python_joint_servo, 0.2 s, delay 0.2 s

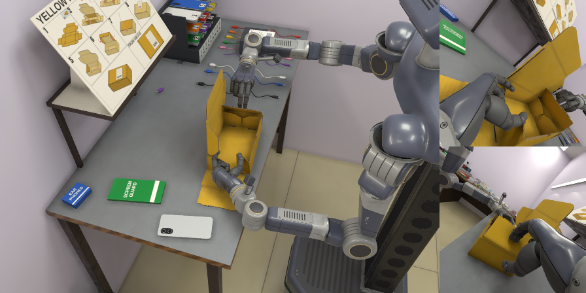R joints 46 65 -70 63 127 -84 -83, 519 -137 95, -3 53 -84, -4 84 53, 48, tips 15 15 124, 23 77 125, 6 79 125, -9 40 66, -22 39 59. L joints 60 9 -51 90 90 -57 5, 509 90 62, 9 -99 -8, -100 -9 -2, 35, tips 24 -15 123, 19 -85 127, 6 -44 64, -10 -41 57, -21 -41 52. Torso joints 540. Base. Camera 273 907 1005, 21 -65 -73, -96 -29 -2
right.servo_j([0.800, 1.127, -1.219, 1.095, 2.213, -1.464, -1.444])
right.gripper.move(0.048)
right.move_thumb(0.015, 0.015, 0.124)
right.move_index(0.023, 0.077, 0.125)
right.move_middle(0.006, 0.079, 0.125)
right.move_ring(-0.009, 0.040, 0.066)
right.move_little(-0.022, 0.039, 0.059)
left.servo_j([1.043, 0.154, -0.890, 1.574, 1.563, -0.989, 0.086])
left.gripper.move(0.035)
left.move_thumb(0.024, -0.015, 0.123)
left.move_index(0.019, -0.085, 0.127)
left.move_middle(0.006, -0.044, 0.064)
left.move_ring(-0.010, -0.041, 0.057)
left.move_little(-0.021, -0.041, 0.052)
torso.move(0.540)
base.move(0.000, 0.000, 0.000)

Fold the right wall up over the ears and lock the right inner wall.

right.servo_j([0.762, 1.100, -1.243, 1.122, 2.205, -1.391, -1.435])
right.gripper.move(0.049)
right.move_index(0.024, 0.079, 0.125)
right.move_middle(0.006, 0.080, 0.126)
right.move_little(-0.021, 0.039, 0.059)
left.servo_j([1.040, 0.153, -0.892, 1.558, 1.559, -0.990, 0.082])
left.gripper.move(0.034)
left.move_thumb(0.016, -0.015, 0.123)
left.move_index(0.016, -0.081, 0.126)
left.move_middle(0.006, -0.045, 0.064)
left.move_ring(-0.010, -0.043, 0.056)
left.move_little(-0.021, -0.042, 0.051)
